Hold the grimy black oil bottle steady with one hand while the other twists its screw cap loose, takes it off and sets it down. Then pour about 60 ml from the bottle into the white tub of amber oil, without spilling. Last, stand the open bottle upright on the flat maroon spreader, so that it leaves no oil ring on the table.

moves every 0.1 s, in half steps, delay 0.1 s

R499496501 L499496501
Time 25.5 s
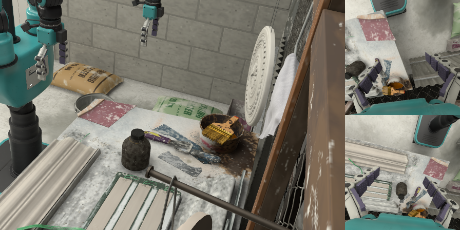C534 R422664547500600500530500595116e349570619 L497671646500600500530500595116e405579692

R497502503 L499502501
R497516503e504518496 L497516503e504520498
R499534501e503536497 L497536503e504538498
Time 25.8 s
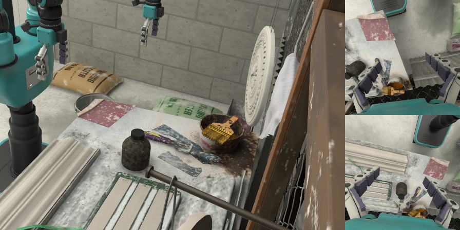C534 R422665547500600500530500595116e349571619 L497672646500600500530500595116e405580692

R499550501e504552496 L497550503e504552498
R500554503e504556496 L499554501e504558498
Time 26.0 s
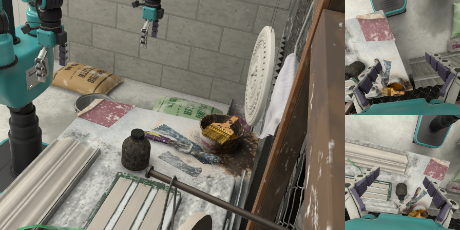C534 R422668547500600500530500595116e349575619 L497675646500600500530500595116e405584692

R500550503e501556499 L499550501e504556498
R497534503e500546500 L499534501e503546500
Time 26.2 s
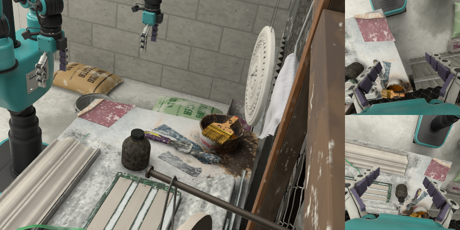C534 R422673547500600500530500595116e349580619 L497680646500600500530500595116e405589692

hold
R497502503
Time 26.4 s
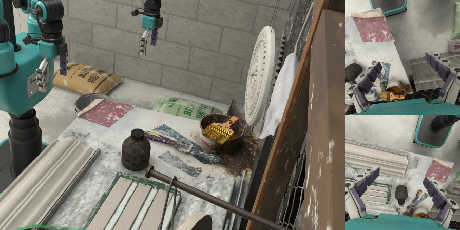C534 R422676547500600500530500595116e349583619 L497683646500600500530500595116e405592692

hold
hold
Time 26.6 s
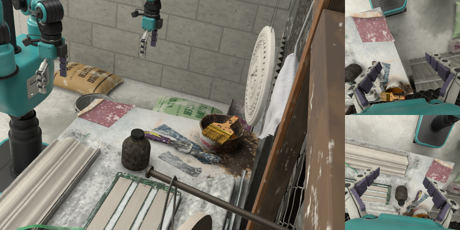C534 R422676547500600500530500595116e349583619 L497683646500600500530500595116e405592692

hold
R507500501500508500500 L498504493497494503500
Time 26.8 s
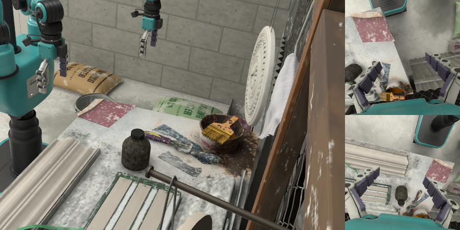C534 R422676547500600500530500595116e349583619 L497683646500600500530500595116e405592692

R516500501500516500500 L496508483493488507500
R528502499500526500500 L497516468491482513500
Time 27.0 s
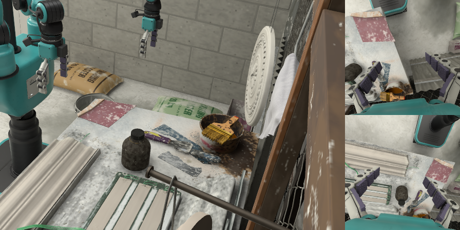C534 R423677547500600500535500594116e350583618 L497684645498600498526502596116e406592692

R540504498500534500497 L496520456487476518500
R547506496500542500500 L496524445484470521500
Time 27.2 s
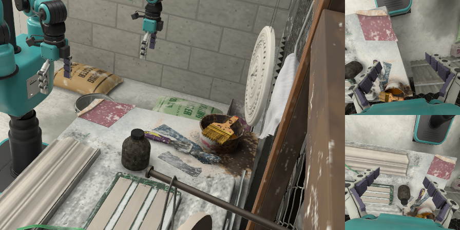C534 R426677547500600500542500591116e352583617 L497686642494600496521506598116e409594691

R552506496499546499495 L494526441481466524500
R554506497499548499500 L494528438480464525500
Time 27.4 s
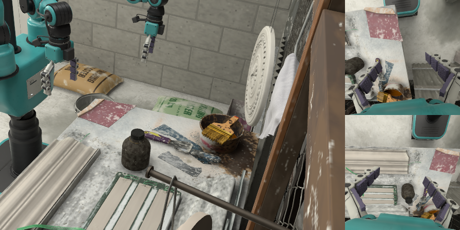C534 R430678546499600500554500584111e355584615 L496688637488599490511511599116e412596689

R554504497499548499500 L494528438480464525500
R554506497500548500500 L495528437480464525500
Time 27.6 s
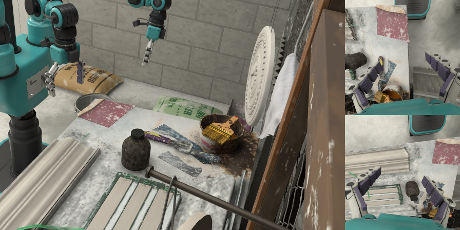C534 R435679546500600500565500576111e358585613 L496691631483597483499517599116e416599687

R554506497501548499497 L495528437480464525500
R554506497501548499500 L495528437480464525500
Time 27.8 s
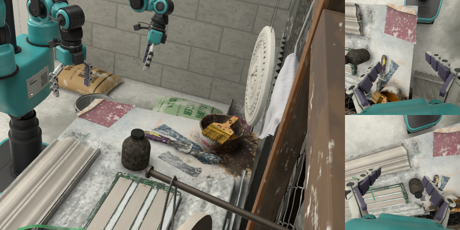C534 R439679545499600500575500566108e361586610 L496694626478594476488522597116e419602686

R555506496500548497500 L495528437480464525500
R555504499499548499500 L495526437479464524500
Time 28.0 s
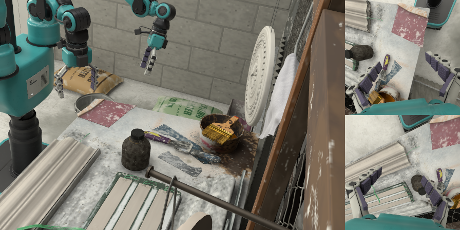C534 R444680545500600500584500555108e364587608 L496696620474591468476526594116e422604685

R554506497499548499497 L495526437479464524500
R554506497500548500500 L495526437480464525500
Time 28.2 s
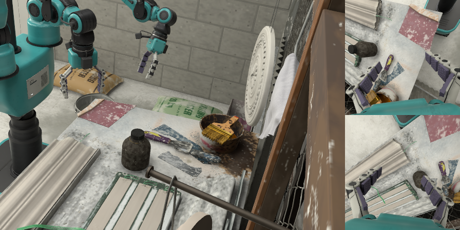C534 R450681544500600500592500539105e367588607 L495699613471586458461530587116e424607684

R554506497500548500500 L495528437480464525500
R555506496500548500500 L497528435480464525500
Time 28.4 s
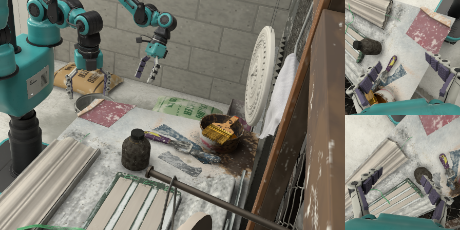C534 R454682544499600500596500529105e371590605 L495701609470583453453530583116e426609682

R555506496499548499497 L497528438480464525500
R554506497499548499500 L497526438479464524500
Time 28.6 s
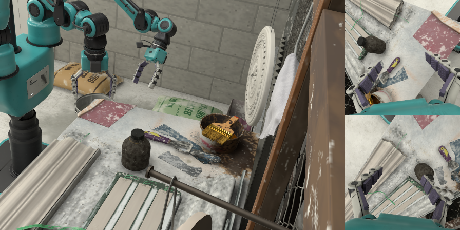C534 R458683543499600500599501515102e374591603 L495704603470578445442531576116e428612681

R554506497500548497500 L497526438479464524500
R554506497500550497500 L497526438480464525500
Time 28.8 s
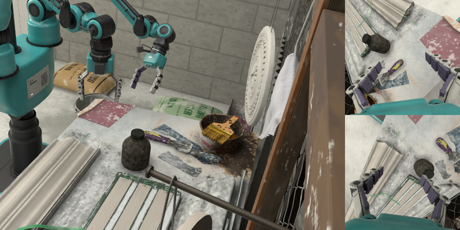C534 R463683543500600500600500501102e378593602 L495707598470572437433531567116e430614680

R554506497500550497497 L498526436480464525500
R555506499500548500500 L498526436480464525500
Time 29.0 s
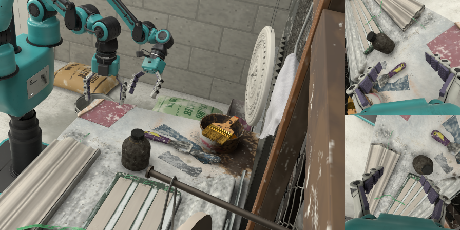C534 R468684542500600500599500486099e381595600 L494709592472566431424529558116e431616678

R555504499500548500500 L497526438481464524500
R554506497500548500500 L497526438481464524500
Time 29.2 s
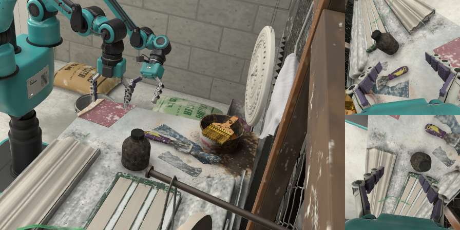C534 R473685542500600500596500472099e385598599 L494712587475560424416526548116e433619677

R554506497499548499497 L497526438481464524500
R554506497499548499500 L497526438479464524500
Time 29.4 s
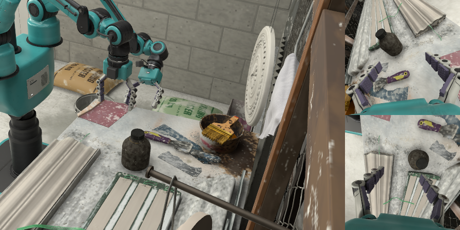C534 R477686542499600500591501459096e388600597 L494714581480555419410522538116e433621674

R556506497499548499500 L498526439480464525500
R555506496499548499500 L498528439481464524500
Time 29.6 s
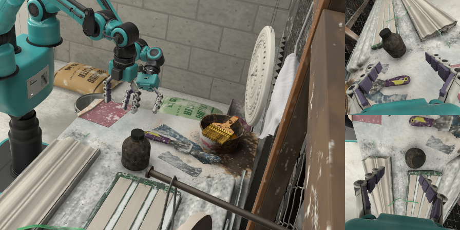C534 R482686541500600500584500446096e392603596 L494717576484549414405517527116e434624672

R554506497499548499497 L498526439481464524500
R550504499500546497500 L497524444483468522500
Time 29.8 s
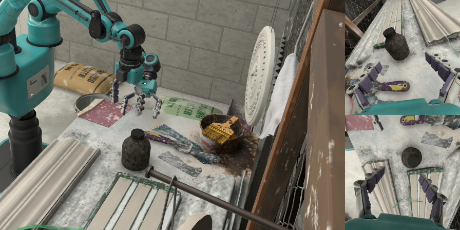C534 R487687540500600500576500435093e395607595 L494719570490543410402511516116e435628669

R544502499501540499500 L497520449483470519500
R535502500500532500500 L498516460487476515500
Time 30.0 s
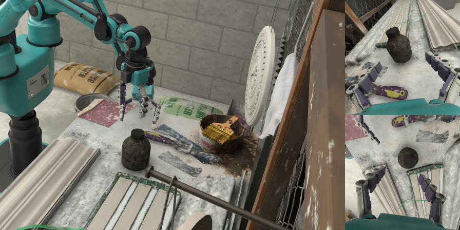C534 R491688540500600500567500426093e398610594 L494721566496538408400505507116e435631666

R527502500500524500500 L499512472491482510500
R516500501499514499500 L498506485493490507500
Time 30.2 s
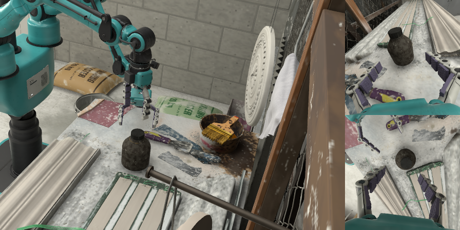C534 R493688540499600500561501421093e401612593 L494723563500535406400502500116e435633664

hold
L499496499499498501500
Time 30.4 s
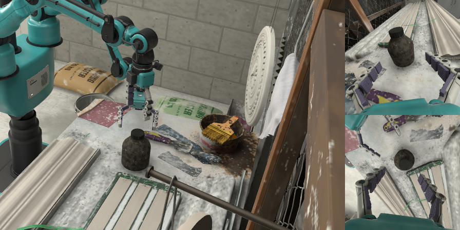C534 R494689540500600500559500419093e401613593 L494723562501534406400500498116e435633664

L499496501
hold
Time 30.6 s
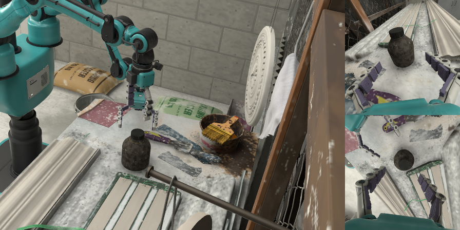C534 R494689540500600500558500419093e401613593 L494723561502534406400500498116e434633664

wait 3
R497492506 L499494504
L499492504
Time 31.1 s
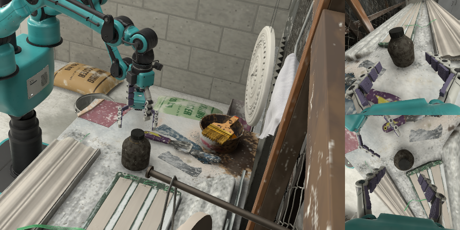C534 R494689540500600500559500419093e401613593 L494723561502534406400500498116e434633664

hold
hold
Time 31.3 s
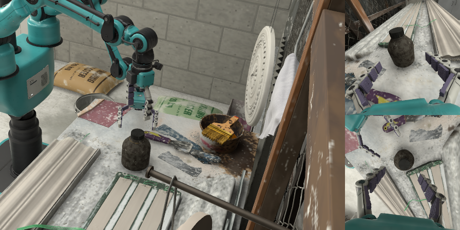C534 R494688540500600500559500419093e401613593 L494723562502534406400500498116e434633664

hold
R499500501500508500497 L501504487
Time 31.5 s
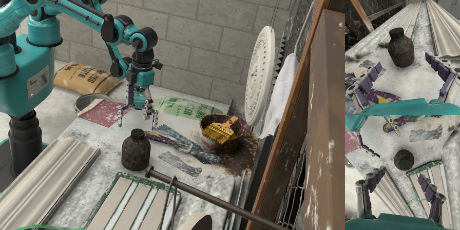C534 R494688540500600500559500419093e401613593 L494723562502534406400500498116e434633664

R499506501500516500495 L504512469
R500514500500528500500 L506520443
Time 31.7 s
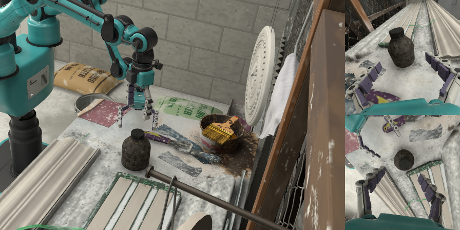C534 R494689540500600500556500417093e401613593 L494724560502534406400500498116e434634663

R501520499500536500500 L506526425
R501524499500542500496 L504528418
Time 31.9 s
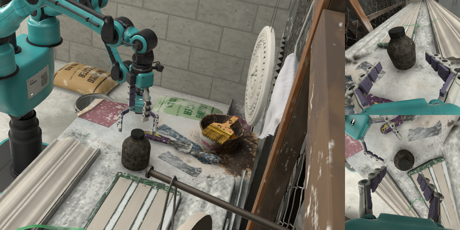C534 R495691540500600500547500412088e401613592 L495726554501534406400500498116e435639660

R500528500500546500492 L502526421
R500528500500548500500 L501522431
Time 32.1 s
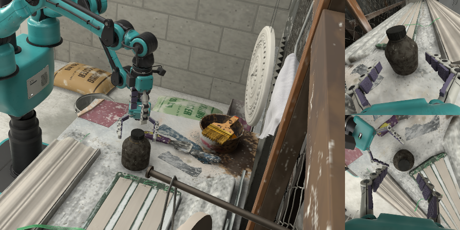C534 R495693539500600500535500406080e402614592 L495729547501534406400500499116e434644657

R500528500500550500496 L498518442
R500528500500550500500 L500514452500498497500
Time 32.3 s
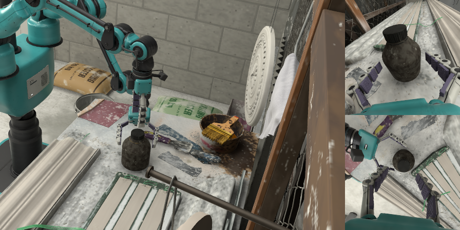C534 R495696539500600500521500402076e402615592 L495731541501534406400500499116e434648654

R501528499500548500500 L501510460
R501526499500546500497 L500506476
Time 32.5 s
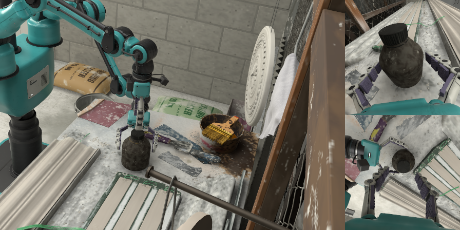C534 R495699539500600500507500400076e403616591 L496732537502534406400500498116e433651653

R501524499500542500496 L498502487500500500472
R500518500500534500500 L499498499
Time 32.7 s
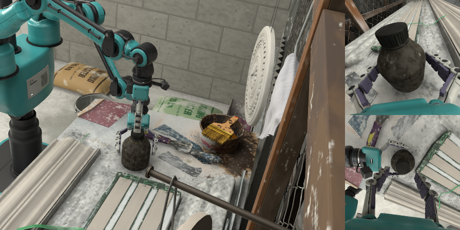C534 R495701539500600500494500400072e404617591 L496733535502534406400501498116e433652652

R499512501500524500500
R499506501500514500500
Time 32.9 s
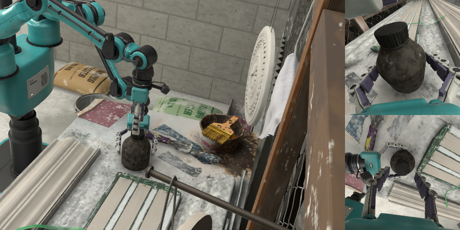C534 R495703539500600500486500401072e404617591 L496733535502534406400500498098e433652652

hold
hold
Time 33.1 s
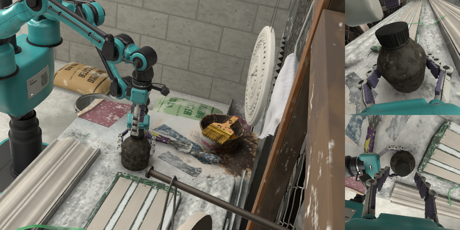C534 R495703538500600500483500401072e404618590 L496733536502534406400500498098e433652652

L499496501
hold
